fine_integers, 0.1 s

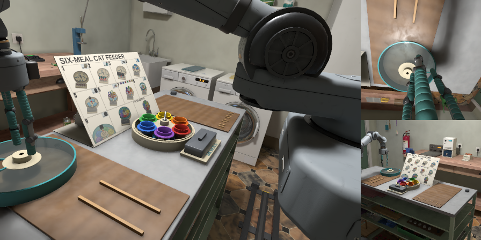R 675 172 126, -3 -3 -100, -79 61 1, 57. Base. Camera 208 408 409, 33 -86 -39, -90 -41 13
67538,17243,12560,13642,-27845,139,5729,0,0,0

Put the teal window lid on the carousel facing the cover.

71462,14579,11554,13436,-28904,89,5729,-3,-18,0
